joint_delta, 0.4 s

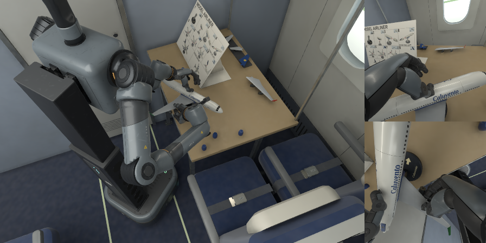R joints -54 32 11 122 -96 67 -92, 251 -216 979, 38 91 -17, -10 -15 -98, 0, tips 13 42 122, 24 57 124, 6 58 124, -14 43 57. L joints 36 5 -83 103 -6 -81 106, 359 -243 1019, 0 -43 -90, -100 4 -2, 36, tips 24 -31 120, 27 -84 125, 6 -84 125, -13 -41 66. Torso joints 814. Base. Camera -320 -660 1939, 44 33 -84, 52 -85 -6

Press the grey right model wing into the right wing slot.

R505501502500502498499501t513547464i498472485m500474483r500500500 L495497487492500503503553t488553496i500500500m500499499r500500500 T499
